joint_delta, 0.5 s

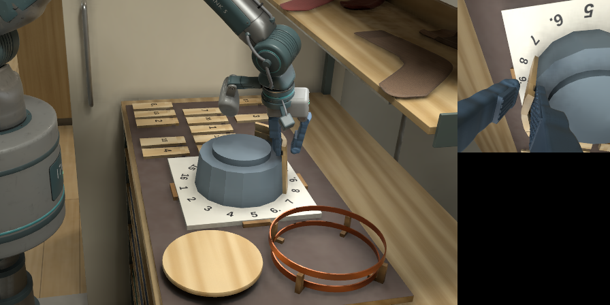R joints 20 43 88 24 46 -109, 658 -146 135, 18 25 -95, -94 31 -10, 20. Torso joints 247. Base. Camera 347 -1234 701, 16 87 -46, 99 -15 5

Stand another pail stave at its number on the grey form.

R482453501463550451527
